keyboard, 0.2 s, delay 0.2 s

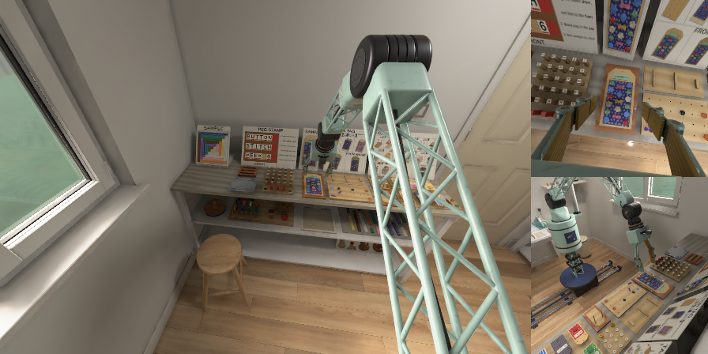R 299 681 978, 6 92 39, 99 0 -14, 110. Base. Camera 821, 0 59 81, 100 0 0

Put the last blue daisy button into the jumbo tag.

esc
